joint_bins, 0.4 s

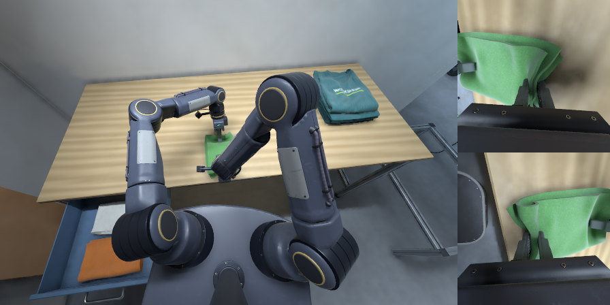R joints -39 63 5 118 74 -31 39, 363 67 826, 38 9 -92, 89 22 39, 15. L joints 16 80 47 60 -57 86 -41, 530 102 824, -38 -9 -92, 89 22 -39, 16. Torso joints 557. Base. Head 6 60. Camera 40 8 1554, 49 5 -87, 10 -100 0

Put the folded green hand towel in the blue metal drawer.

123 109 130 129 169 129 92 18 129 113 131 139 135 135 130 20 128 128 128 128 128 128
